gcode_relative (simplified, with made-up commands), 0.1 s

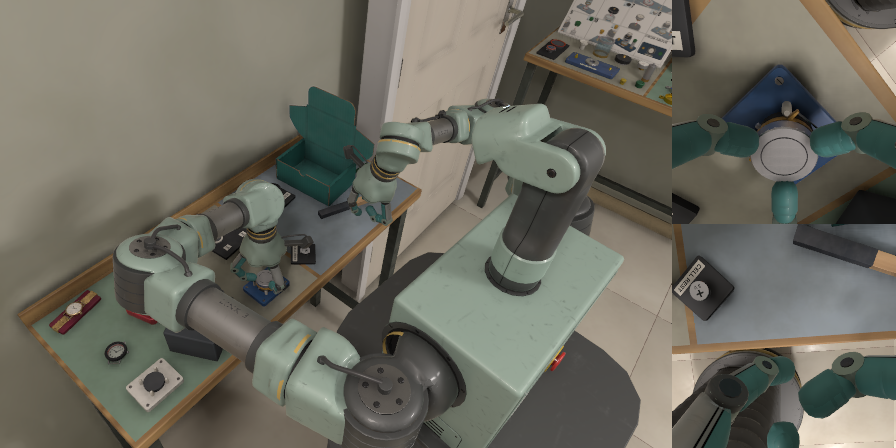R 423 -193 129, 30 3 -95, -47 -86 -17, 9, tips 0 0 147, 17 9 109, -17 9 108. L 480 39 31, 0 0 -100, -99 15 0, 38, tips 0 27 132, 23 -13 132, -24 -13 132. Base. Camera -68 442 918, 46 -52 -72, -71 -70 5

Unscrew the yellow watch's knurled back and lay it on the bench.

T1 G91 G1 X0.0 Y0.0 Z0.0 A0.0 B0.0 C0.0 S9.3
T2 G91 G1 X0.1 Y0.8 Z0.0 A0.0 B0.0 C11.3 S22.4
